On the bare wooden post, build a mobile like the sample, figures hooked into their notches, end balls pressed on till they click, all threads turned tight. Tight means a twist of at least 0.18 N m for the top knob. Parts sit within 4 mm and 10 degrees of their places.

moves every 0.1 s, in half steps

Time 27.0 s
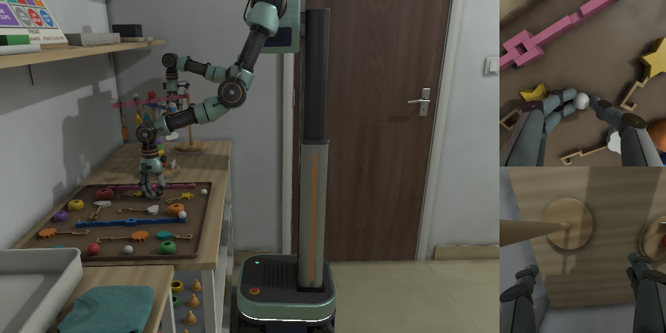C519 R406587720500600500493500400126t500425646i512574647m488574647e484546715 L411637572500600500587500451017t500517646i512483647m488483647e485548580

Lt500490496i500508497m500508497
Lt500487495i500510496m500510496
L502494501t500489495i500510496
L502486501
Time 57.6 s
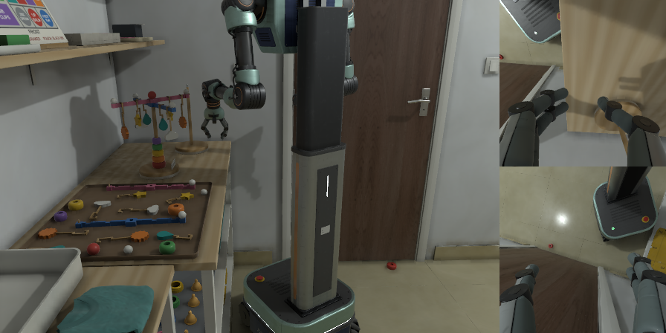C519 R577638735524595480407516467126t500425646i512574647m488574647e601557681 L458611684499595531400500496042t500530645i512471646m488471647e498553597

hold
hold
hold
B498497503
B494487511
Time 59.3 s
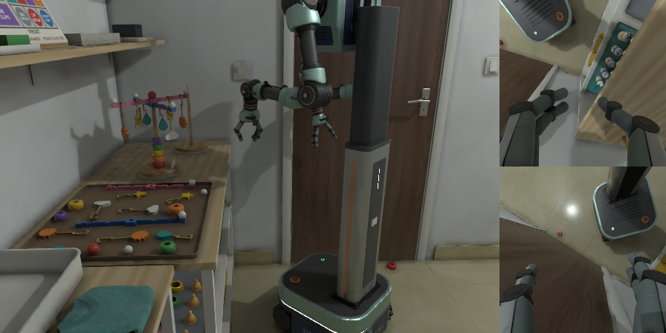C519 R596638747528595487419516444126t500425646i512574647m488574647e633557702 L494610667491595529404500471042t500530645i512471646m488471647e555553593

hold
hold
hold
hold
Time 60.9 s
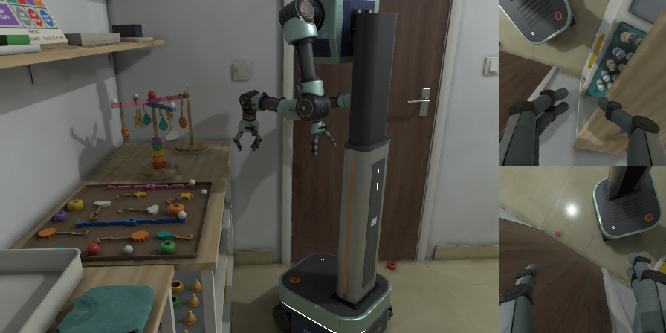C519 R596650747528595487419516444126t500425646i512574647m488574647e633568702 L494623667491595529404500471042t500530645i512471646m488471647e555565594

R501550498e497542501 L502548501e501542503
R500544500e499542502 L501544498e500542500
R503542499e500542500 L501542498e500542500
R503538499e500540500 L501538498e500540500
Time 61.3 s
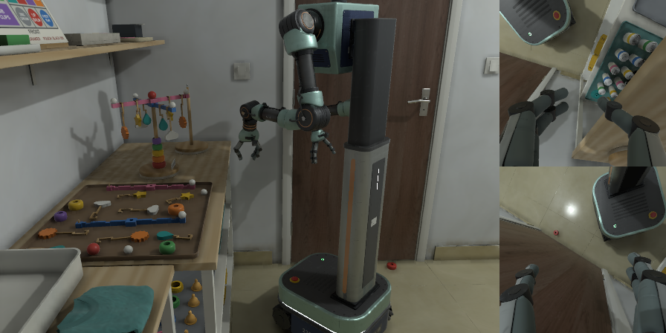C519 R596660747528595487419516444126t500425646i512574647m488574647e632577702 L494633667491595529404500471042t500530645i512471646m488471647e555574594

R501536498e501540498 L501536498e500540500
R501538498e500540500 L501538498e500540500
R501538498e500540500 L503538499e500540500
R501542498e500542500 L503542499e500542500
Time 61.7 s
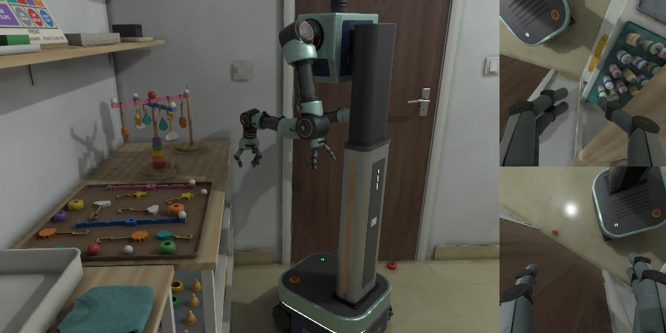C519 R596669747528595487419516444126t500425646i512574647m488574647e632586702 L494642667491595529404500471042t500530645i512471646m488471647e555582594

R500540500e500542500 L500540500e500544500
R502536501e502542501 L500536500e500542500
R502540501e500542500 L501540498e500542500
R501540498e500542500 L501540498e500542500
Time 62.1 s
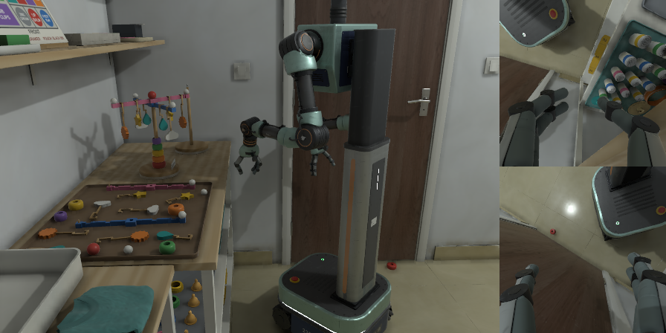C519 R596678748528595487419516444126t500425646i512574647m488574647e632595702 L494651667491595529404500471042t500530645i512471646m488471647e555592594

R501538498e500542500 L501540498e500542500
R501542498e500542500 L500542500e500544500
R501542498e500542500 L503540499e500542500
R500540500e500542500 L503538499e500542500
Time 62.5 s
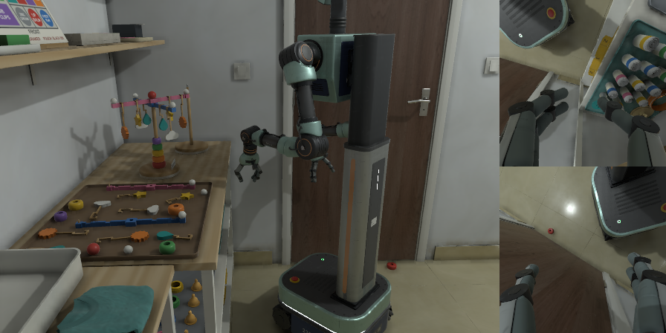C519 R596687747528595487419516444126t500425646i512574647m488574647e632604702 L494660667491595529404500471042t500530645i512471646m488471647e555600594

R500542500e500544500 L503542499e500544500
R502540501e500544500 L500542500e500544500
R501542498e500542500 L500542500e500542500
R501540498e500542500 L501540498e500542500
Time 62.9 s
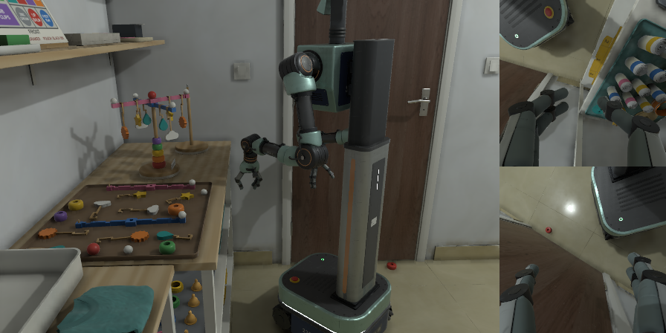C519 R596696747528595487419516444126t500425646i512574647m488574647e632613702 L494669667491595529404500471042t500530645i512471646m488471647e555610594

R501540498e500542500 L501540498e500542500
R503542499e500542500 L501542498e500542500
R503540499e500542500 L500540500e500542500
R500538500e500540500 L500536500e500540500
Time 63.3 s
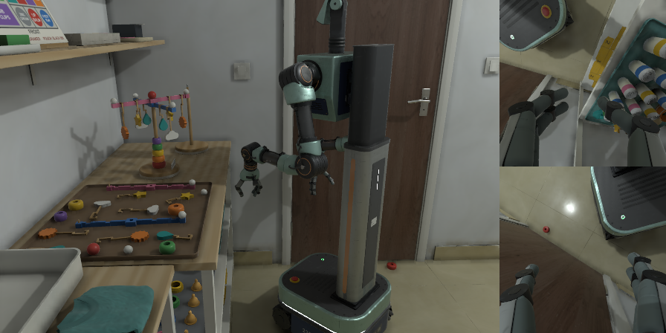C519 R596705747528595487419516444126t500425646i512574647m488574647e632622702 L494678667491595529404500471042t500530645i512471646m488471647e555619594

R500540500e500542500 L501538498e500542500
R500542500e500542500 L501542498e500542500
R501540498e500542500 L503540499e500542500
R501538498e500542500 L502540501e500542500
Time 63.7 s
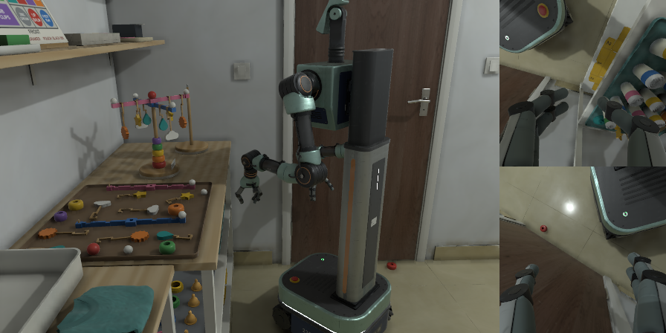C519 R596714747528595487419516444126t500425646i512574647m488574647e632631702 L494687667491595529404500471042t500530645i512471646m488471647e555628594

R501542498e500542500 L501542498e500544500
R500542500e500542500 L501542498e500542500
R500540500e500540500 L501540498e500540500
R500538500e500540500 L500538500e500540500
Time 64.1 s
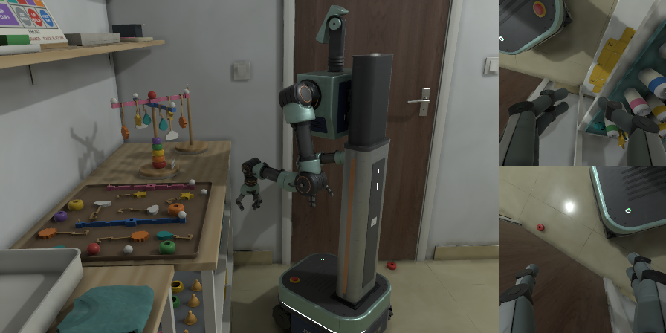C519 R596723747528595487419516444126t500425646i512574647m488574647e632640702 L494696667491595529404500471042t500530645i512471646m488471647e555637594

R501536498e502542501 L500536500e500542500
R500530500e504542499 L500532500e500542500
R503524499e505536498 L503524499e500536500
R503518499e503524499 L503516499e500524500
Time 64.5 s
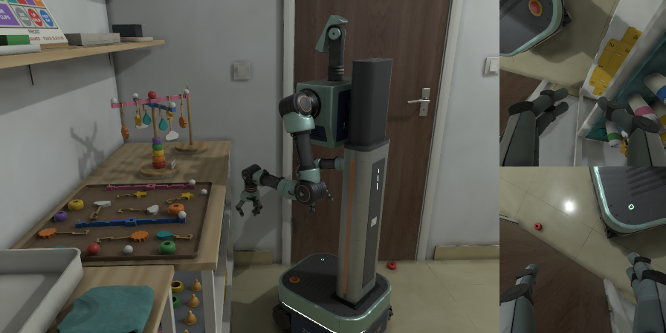C519 R596729747528595487419516444126t500425646i512574647m488574647e633649702 L494702667491595529404500471042t500530645i512471646m488471647e555645594

R500508500e500512500 L501508498e500512500
R500502500
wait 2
R500500500
hold
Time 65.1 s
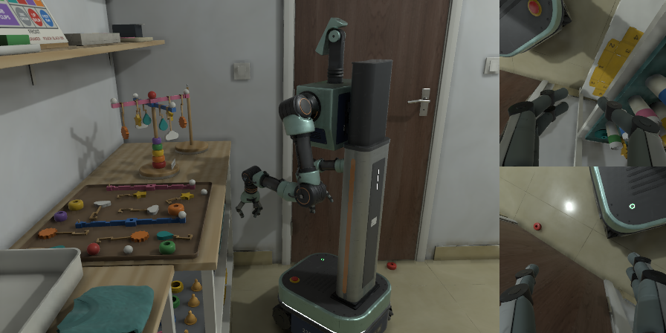C519 R596731747528595487419516444126t500425646i512574647m488574647e633650702 L494704667491595529404500471042t500530645i512471646m488471647e555647593

R500500500
R500504500 L502504501
R501510498e500510500 L502510501e502512501
R501518498e500520500 L500518500e500520500
R501526498e501528498 L501524498e498528499
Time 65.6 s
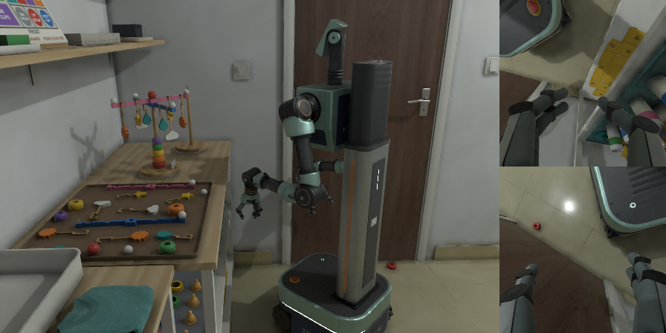C519 R596734747528595487419516444126t500425646i512574647m488574647e633652702 L494706667491595529404500471042t500530645i512471646m488471647e555649594

R500530500e500532500 L501530498e500532500
R500536500e500538500 L501538498e500538500
R500542500e500542500 L500544500e500542500
R501548498e497544501 L500548500e500544500
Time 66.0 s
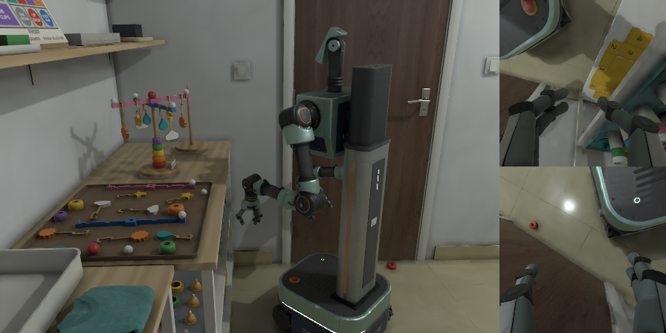C519 R596742747528595487419516444126t500425646i512574647m488574647e633660702 L494715667491595529404500471042t500530645i512471646m488471647e555657594

R501552498e497542501 L500550500e502542501
R503546499e499542502 L503546499e502542501
R502542501e500542500 L501542498e500542500
R500540500e500542500 L501540498e500542500
